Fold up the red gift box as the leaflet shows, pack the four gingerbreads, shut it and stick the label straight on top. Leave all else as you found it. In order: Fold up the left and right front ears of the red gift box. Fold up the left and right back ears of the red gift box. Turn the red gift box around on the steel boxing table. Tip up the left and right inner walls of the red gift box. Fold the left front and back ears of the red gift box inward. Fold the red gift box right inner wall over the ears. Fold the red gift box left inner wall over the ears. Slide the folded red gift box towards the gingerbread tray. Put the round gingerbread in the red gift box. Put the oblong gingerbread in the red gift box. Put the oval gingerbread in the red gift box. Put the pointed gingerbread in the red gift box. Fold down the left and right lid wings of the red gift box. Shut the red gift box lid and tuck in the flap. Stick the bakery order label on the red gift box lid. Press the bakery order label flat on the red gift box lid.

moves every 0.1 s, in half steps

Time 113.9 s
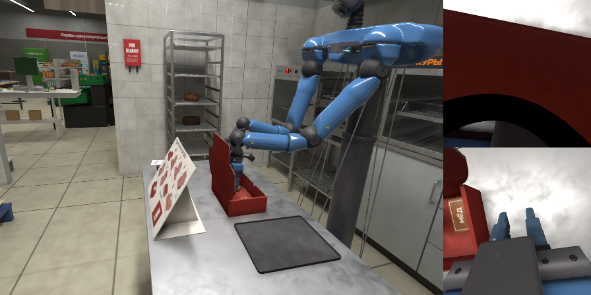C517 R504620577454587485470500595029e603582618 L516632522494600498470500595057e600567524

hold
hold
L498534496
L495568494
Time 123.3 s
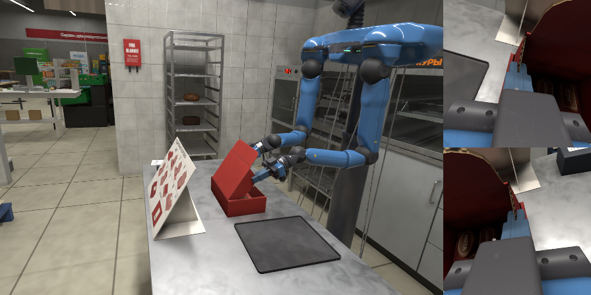C517 R518609552410538476476505597002e623586625 L536609497413538467463495593002e665585525

R513520504495502516500 L513516503495500516500
R512520505495500516500 L512514501495498516500
R511520504495500516500 L513516503497498517500
R509520504494502514500 L512516501497498517500
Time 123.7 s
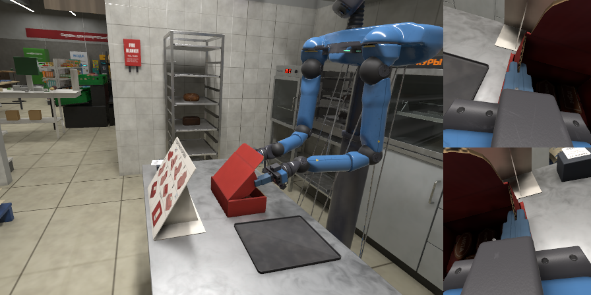C517 R520612553406525475476506597002e626586628 L538613497409525465463494593002e670585526

R509518504496502513520 L508516503496500515500
R506514504497500508500 L504510504
hold
L501502502
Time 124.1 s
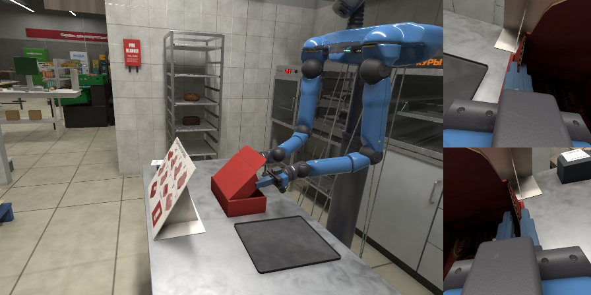C517 R521615553405519474475506597021e626586629 L539615498408519465463494593002e670584526

R500500500
hold
R503498501
R526494507503498501500
